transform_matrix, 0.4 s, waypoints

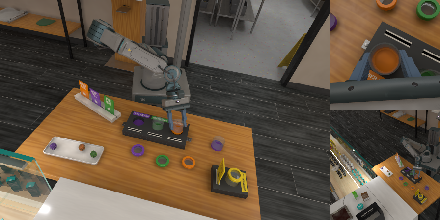R 516 91 64, 56 17 -81, 30 -95 0, 51. Camera 1151 -70 748, -72 11 -68, 5 99 10
matrix: 0.776 0.299 0.555 0.516 0.244 -0.954 0.174 0.091 0.582 0.000 -0.813 0.064; gripper: 0.051

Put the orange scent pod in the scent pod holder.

matrix: 0.776 0.300 0.555 0.516 0.244 -0.954 0.174 0.091 0.581 0.001 -0.814 0.054; gripper: 0.048
